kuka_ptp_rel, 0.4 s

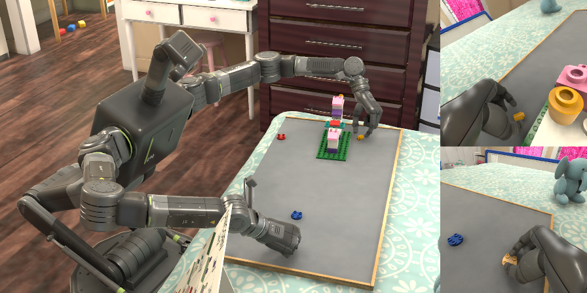R joints 129 49 -113 93 111 -32 28, 658 -138 30, -14 48 -87, 96 28 1, 6, tips 16 31 124, 16 60 125, 6 45 63, -10 42 56, -22 41 51. L joints 119 70 -92 58 125 -69 -29, 627 502 43, -10 -33 -94, -96 29 0, 16, tips 15 -25 125, 15 -69 126, 6 -43 74, -10 -40 66, -22 -39 60. Torso joints 48. Base. Camera 1181 -1218 1000, -48 73 -49, 85 52 -5

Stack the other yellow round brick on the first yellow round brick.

R: GRIP(0.0)
L: PTP_REL {A1 -1.87, A2 0.08, A3 0.34, A4 0.03, A5 0.68, A6 1.08, A7 -1.23}
L: GRIP(6.4)
L: SET_thumb({thumb_x 0.2, thumb_y -7.4, thumb_z 0.0})
L: SET_index({index_x 0.2, index_y 6.3, index_z 0.0})
